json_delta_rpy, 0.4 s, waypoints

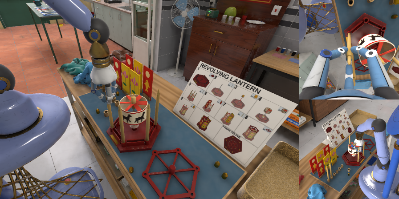R 359 -116 1010, 0 0 -100, 78 -62 0, 8, tips 0 -12 146, 11 6 146, -9 5 146. Base. Camera 187 -594 1396, 49 61 -62, 80 -60 4

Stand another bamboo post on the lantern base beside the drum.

{"arm": {"position": {"x": 0.0, "y": 0.1, "z": -3.2}, "grip": 0.00, "thumb": {"thumb_x": 0.0, "thumb_y": 13.7, "thumb_z": -7.0}, "index": {"index_x": -17.7, "index_y": -10.3, "index_z": -11.9}, "middle": {"middle_x": 18.2, "middle_y": -10.5, "middle_z": -12.2}}, "base": {"forward": 0.0, "left": 0.2, "turn_left": 0.0}}
